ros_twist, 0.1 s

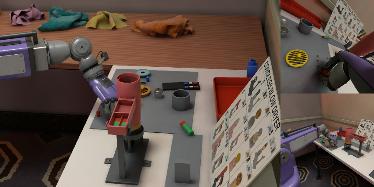R 561 277 20, 1 0 -100, 93 -36 1, 23, tips 15 29 122, 24 66 123, 6 67 123, -8 31 79, -18 32 71. Base. Camera 1076 -865 795, -31 82 -49, 94 33 -4

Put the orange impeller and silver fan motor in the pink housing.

twist: {linear: {x: 0.000, y: 0.000, z: 0.000}, angular: {x: 0.00, y: 0.00, z: 0.00}}
gripper: {position: 0.015}
thumb: {thumb_x: 0.001, thumb_y: 0.031, thumb_z: 0.000}
index: {index_x: 0.000, index_y: -0.026, index_z: 0.000}
middle: {middle_x: 0.000, middle_y: -0.026, middle_z: 0.000}
ring: {ring_x: 0.000, ring_y: 0.000, ring_z: 0.000}
little: {little_x: 0.000, little_y: 0.000, little_z: 0.000}
cmd_vel: {linear: {x: 0.000, y: 0.000}, angular: {z: 0.00}}
